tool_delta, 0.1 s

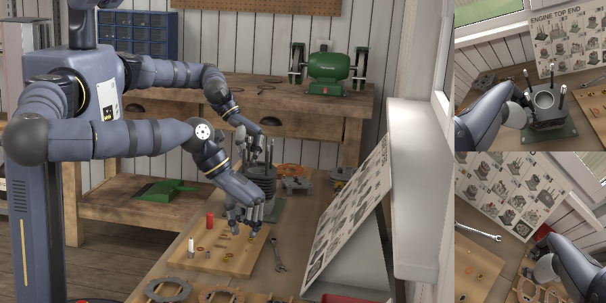R 54 494 1074, 0 100 0, 97 0 -25, 10, tips 15 29 125, 15 65 126, 7 43 74, -10 40 66, -21 39 59. L 80 488 1533, -1 91 -41, -100 0 4, 0, tips 15 -35 125, 16 -56 126, 7 -43 69, -10 -41 62, -21 -40 56. Base. Camera 608, 1 29 96, 100 -4 0

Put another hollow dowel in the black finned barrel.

R500500500t500500500i500500500m500500500r500500500l500500500 L500500500t501493498i501507498m500499498r500499498l500500499 B500500500
